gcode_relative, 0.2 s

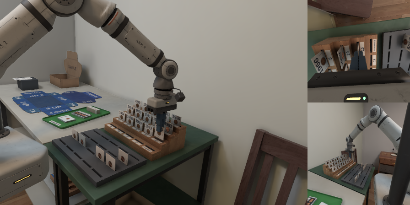R 372 516 921, 0 -1 -100, -26 -97 1, 0. Base. Camera 733 -133 1238, -50 82 -28, 84 54 8

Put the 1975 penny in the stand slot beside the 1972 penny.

G91 G1 X-0.2 Y0.8 Z-7.3 A0.0 B0.0 C0.2 S0.0
